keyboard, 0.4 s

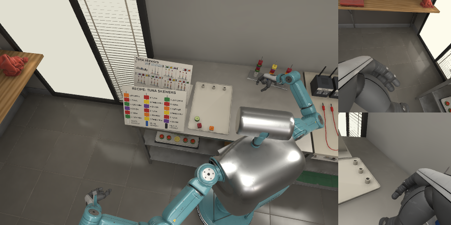R 530 1260 958, -39 91 -11, -33 -2 94, 27, tips 15 18 124, 15 76 126, 6 44 74. L -367 1093 257, 41 67 62, 90 -42 -14, 36, tips 15 -21 125, 21 -72 126, 4 -72 125. Base. Camera 1433, -5 85 52, 100 6 0

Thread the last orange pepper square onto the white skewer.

R> a79 f27 s48 i1 q15
